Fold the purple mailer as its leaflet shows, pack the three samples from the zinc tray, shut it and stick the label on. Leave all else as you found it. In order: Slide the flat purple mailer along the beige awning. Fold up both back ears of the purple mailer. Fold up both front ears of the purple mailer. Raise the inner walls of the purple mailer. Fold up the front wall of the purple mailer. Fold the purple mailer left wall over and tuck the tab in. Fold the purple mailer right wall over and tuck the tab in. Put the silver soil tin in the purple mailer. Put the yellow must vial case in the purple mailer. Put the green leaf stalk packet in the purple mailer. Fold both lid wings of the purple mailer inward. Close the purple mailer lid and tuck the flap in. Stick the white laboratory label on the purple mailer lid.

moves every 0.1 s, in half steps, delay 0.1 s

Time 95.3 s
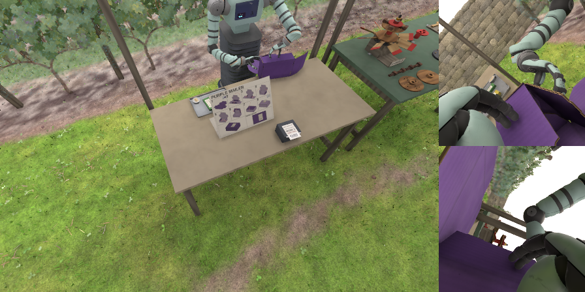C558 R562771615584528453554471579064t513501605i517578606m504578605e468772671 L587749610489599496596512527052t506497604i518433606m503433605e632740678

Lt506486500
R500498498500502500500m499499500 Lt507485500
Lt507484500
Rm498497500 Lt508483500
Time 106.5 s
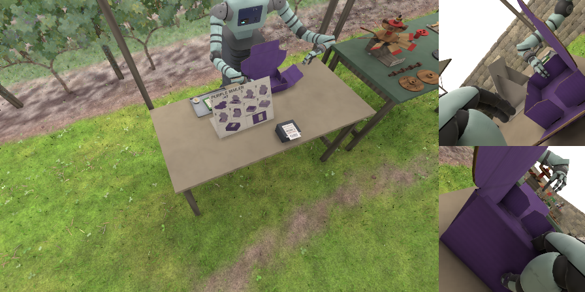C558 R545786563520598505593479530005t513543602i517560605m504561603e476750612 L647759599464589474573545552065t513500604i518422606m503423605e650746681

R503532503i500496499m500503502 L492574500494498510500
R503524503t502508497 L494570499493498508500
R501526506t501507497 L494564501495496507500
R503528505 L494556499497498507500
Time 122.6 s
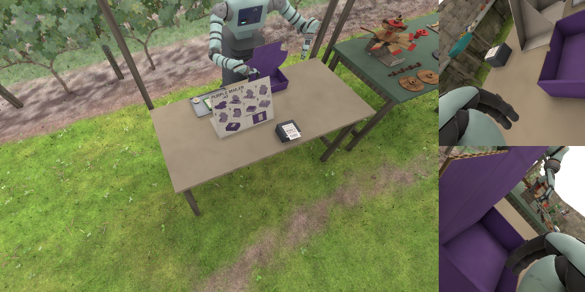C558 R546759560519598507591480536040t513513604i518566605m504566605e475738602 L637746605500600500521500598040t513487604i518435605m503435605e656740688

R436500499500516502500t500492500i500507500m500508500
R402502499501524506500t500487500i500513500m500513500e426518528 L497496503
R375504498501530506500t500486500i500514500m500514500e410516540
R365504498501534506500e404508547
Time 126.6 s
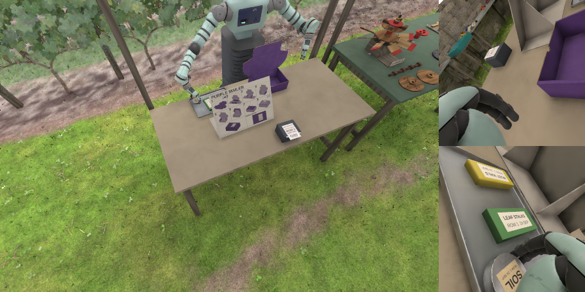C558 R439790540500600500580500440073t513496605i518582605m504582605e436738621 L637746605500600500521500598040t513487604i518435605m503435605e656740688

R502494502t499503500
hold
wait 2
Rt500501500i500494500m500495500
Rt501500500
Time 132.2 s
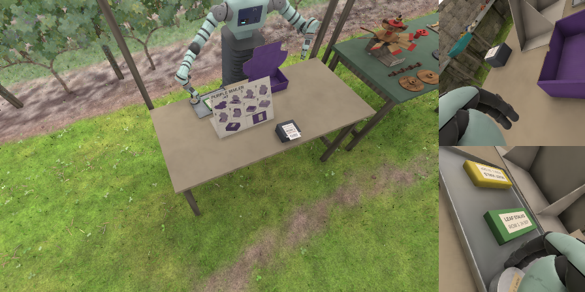C558 R439790540500600500580500440047t512506605i518562605m504569605e436738621 L637746605500600500521500598040t513487604i518435605m503435605e656740688

hold
Rt501510499
R500486502
R500468502
R501440504t499511499i499495499m500490498
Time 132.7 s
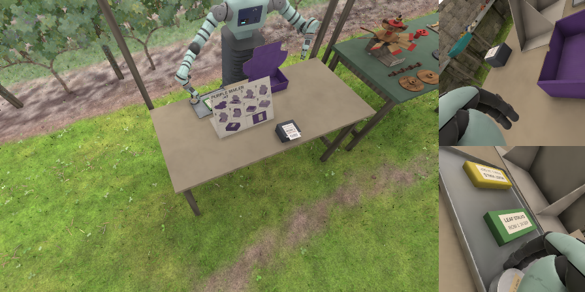C558 R439789540500600500580500440044t514508605i518560605m504567606e436738622 L637746605500600500521500598040t513487604i518435605m503435605e656740688

R501410504i499493498m500490498
R516400515500498500500t500509499i500493499
R542408536500492500500t500507499i500494499m500495500
R565434554500488498500t500499501i501503502m499501502
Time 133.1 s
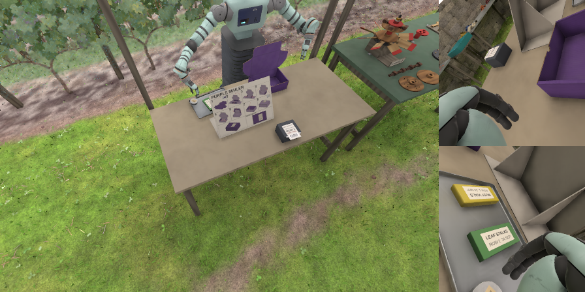C558 R441772541499600500580501440025t513518604i517553604m504557604e430734624 L637746605500600500521500598040t513487604i518435605m503435605e656740688

R550468542t499502501i500500501m499498501
R520492516502496498500i500499501m500497501
Rt500504500i500496500m500495500
Rt500505500i500496500m500495500
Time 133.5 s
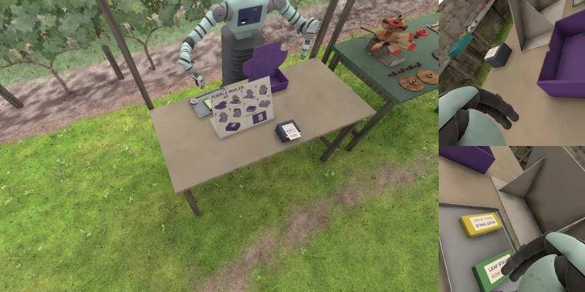C558 R450764548499600499584500445021t513521604i518552605m503555605e426733630 L637746605500600500521500598040t513487604i518435605m503435605e656740688

Rt500505500i500496500m500495500
Ri500496500m500495500
Rt500504500i500496500m500495500
Rt500504500i500496500m500495500
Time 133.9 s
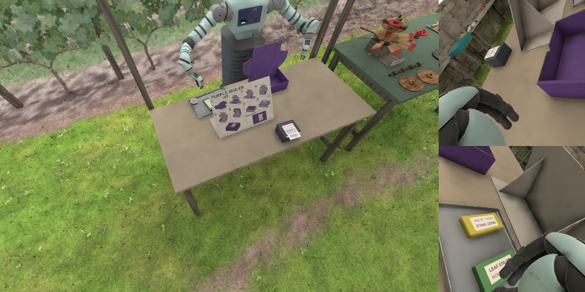C558 R450764548500600500584500445010t513526604i518548605m503549605e426733630 L637746605500600500521500598040t513487604i518435605m503435605e656740688

Rt500504500i500495500m500495500
Rt500504500m500495500
Rt500505500
R499496506 B500499501
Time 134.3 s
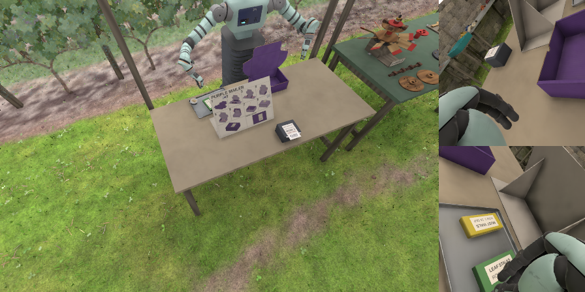C558 R450764548500600500584500445001t513530604i518543605m503543606e426733630 L637746605500600500521500598040t513487604i518435605m503435605e656740688

R498496511t500505500 B501498503
R495496513500502500500t500502500 B502497505
R493498516500504500500t500505498i500496499m500498499 B503496506
R492498518t501509496i499493497m500497498 B503495507
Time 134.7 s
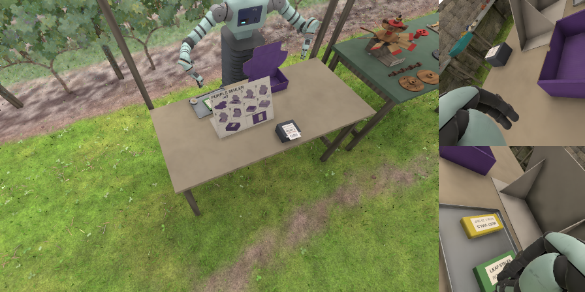C558 R450764548500600500584500446000t513533605i518543606m503541605e425733630 L637746605500600500520500598040t513487604i518435605m503435605e656740688

R491496522500504500500t501510496i499492497 B503493509
R490496529500504500500t500503499i499497499m500500499 B504492511
R488496531500504500500i500497499 B505491512
R489498533500506500500 B505491513
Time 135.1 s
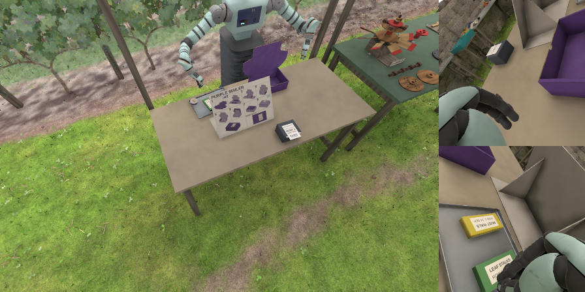C558 R450764548500600500584500445000t512535604i518542605m503540604e421734630 L638746606500600500517500598040t513487604i518435605m503435605e654740689

R487498535500506500500t501503499m500499500 B506490515
R486498540500506500500 B507489516
R485498542500506500500t501503499i500498499 B507488517
R483498543502506500500 B507488518
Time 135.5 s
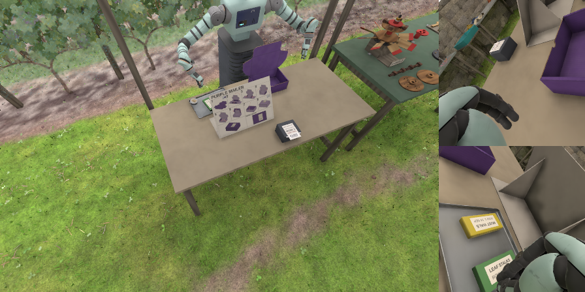C558 R450764548500600499584500445000t512534604i518542605m503541605e417734629 L638746606500600500513500599040t513487604i518435605m503435605e651740690

R483496547502508500500 B507487519
R484496548500508500500e488508548 B507486519
R482498549500508500500 B508486520
R480498549500508500500i499497499 B508486520
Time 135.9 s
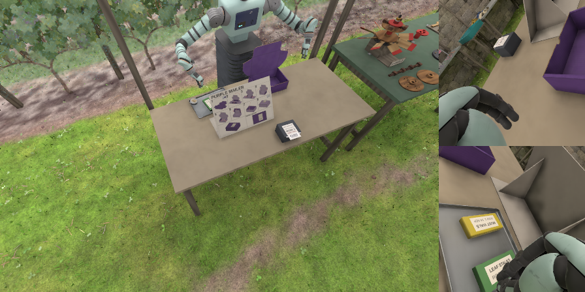C558 R450764549499600500584500445000t512535604i518542605m503541605e412735628 L639746608500600500507500600040t513487604i518435605m503435605e647740692

R482498549500508500500 B508486520
R482498551500508500500 B508485521
R482498551502508500500 B508485521
R482498549502508500500 B508486520
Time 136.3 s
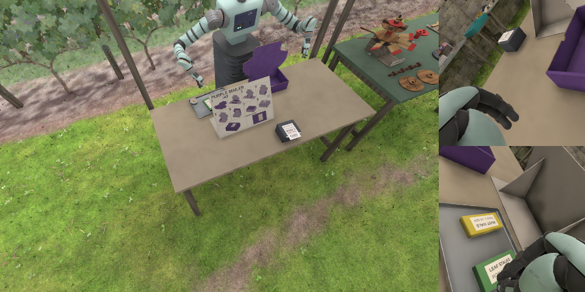C558 R450764548499600499584500445000t512535604i518542605m503541605e408735627 L640746609500600500501500600040t513487604i518435605m503434605e642740694

R482496549500506500500 B508486520
R482496549500506500500e497504552 B508486520
R481498547502508500500e499506551 B508486520
R483498545502508500500 B508487519
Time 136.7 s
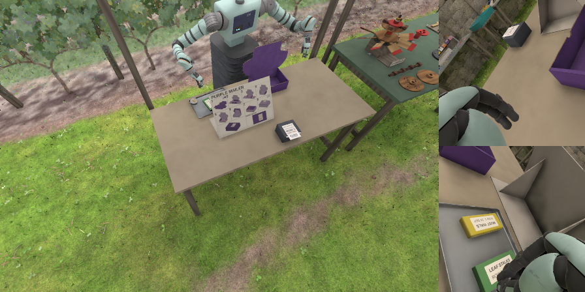C558 R450764548500600499584500446000t512535604i518542605m503541605e406735626 L640746610500600500495500600040t513487604i518435605m503435605e637740695

R483498545500506500500 B507488518
R485498542500506500500 B506488517
R486496540500506500500 B506488516
R486496538500506500500 B506489515
